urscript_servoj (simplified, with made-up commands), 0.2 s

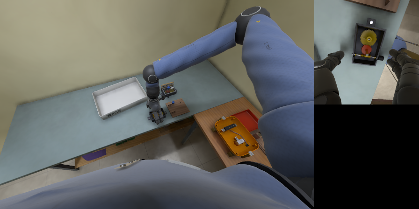R joints 91 13 -118 117 -65 -8 -20, 531 39 868, -5 -2 -100, -86 -51 5, 126, tips 0 -75 177, 15 73 179, -15 73 178. Torso joints 813. Base. Head 3 57. Camera 128 0 1615, 55 3 -84, 5 -100 0
servoj([1.5930, 0.2253, -2.0560, 2.0334, -1.1378, -0.1408, -0.3414])
rq_move(45)
set_thumb([0.000, -0.075, 0.177])
set_index([0.015, 0.073, 0.179])
set_middle([-0.015, 0.073, 0.178])
set_torso([0.813])
set_base([0.000, 0.000, 0.0000])
set_head([0.0455, 0.9879])

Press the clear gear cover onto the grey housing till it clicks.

servoj([1.5953, 0.2255, -2.0544, 2.0353, -1.1396, -0.1386, -0.3398])
rq_move(50)
set_thumb([0.000, -0.070, 0.177])
set_index([0.015, 0.070, 0.178])
set_middle([-0.015, 0.069, 0.178])
set_head([0.0481, 0.9858])
